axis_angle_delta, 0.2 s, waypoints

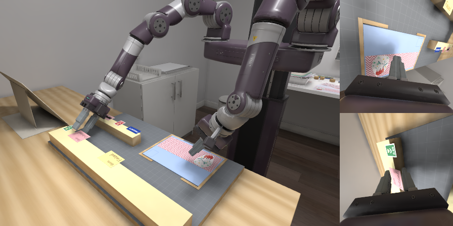R 677 -346 71, 74 4 -67, -67 -4 -74, 32. L 491 41 72, 8 -54 -84, 5 -84 54, 0. Base. Camera 923 337 438, -66 -62 -42, -69 72 2

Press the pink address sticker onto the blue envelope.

right position: -0.1 0.0 -0.1; gripper: 0.0
left position: 0.0 0.0 0.0; rotation: -0.89 -0.37 0.28 0.1
base: 0.0 0.0 0.0
